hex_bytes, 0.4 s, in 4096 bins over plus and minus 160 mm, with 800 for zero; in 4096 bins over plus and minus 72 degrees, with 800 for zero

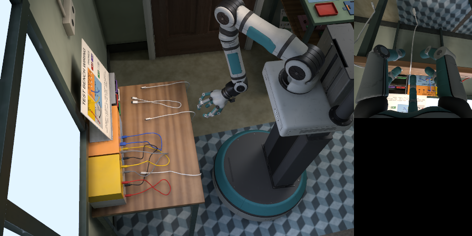R 138 1567 953, -65 75 -11, -43 -49 -76, 62, tips 0 -41 146, 36 -12 146, 23 31 146, -22 31 146, -36 -12 146. Base. Camera 2360, 0 87 50, 100 0 0

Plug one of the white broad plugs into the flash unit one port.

91F67BA9B8017EB6939548008008008247FA80781981E8077E88258077DC7FB807800800800
